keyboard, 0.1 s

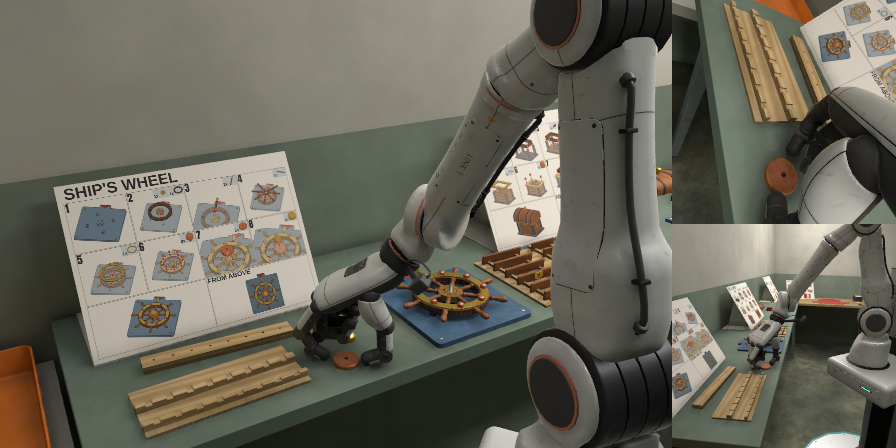R 10 602 859, 0 100 1, -98 0 18, 30, tips 23 31 157, 23 102 158, 9 62 106, -14 57 94, -30 56 84. Base. Camera 603, 0 38 92, 100 1 0

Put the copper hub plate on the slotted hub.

> r1 x1
